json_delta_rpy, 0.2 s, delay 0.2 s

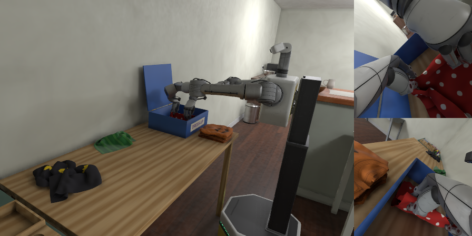R 643 7 868, 0 0 -100, 0 100 0, 0, tips 16 35 135, 25 51 135, 8 53 137, -11 52 132. L 784 7 883, 14 1 -99, -3 100 0, 0, tips 18 -48 132, 27 -61 136, 5 -57 135, -12 -52 132. Base. Camera -93 1580 1426, 45 -84 -31, -87 -49 7

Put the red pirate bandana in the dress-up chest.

{"right": {"position": {"x": 0.5, "y": -13.3, "z": -11.4}}, "left": {"position": {"x": 0.8, "y": -12.8, "z": -11.9}}}
